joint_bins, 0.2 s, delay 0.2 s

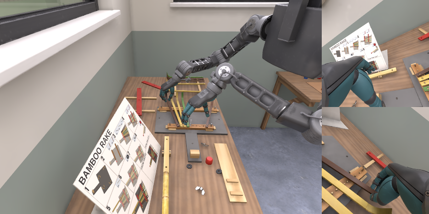R joints 9 41 -21 105 20 -65 35, 540 -328 35, 0 -3 -100, 99 -11 1, 8, tips 15 36 124, 23 59 125, 6 59 125, -10 43 55. L joints 48 27 -60 107 23 -89 60, 548 60 161, 0 0 -100, -100 0 0, 96, tips 15 12 123, 21 -106 124, 4 -106 125, -13 -107 122. Torso joints 399. Base. Camera 904 669 650, -26 -80 -54, -95 31 0

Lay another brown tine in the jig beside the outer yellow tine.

128 128 128 126 129 129 127 0 127 119 131 129 133 129 128 133 130 128 128 128 128 128 128 128 128 128 128 255 128 128 128 128 128 128 128 128 128 128 128 128 128 128 128 128
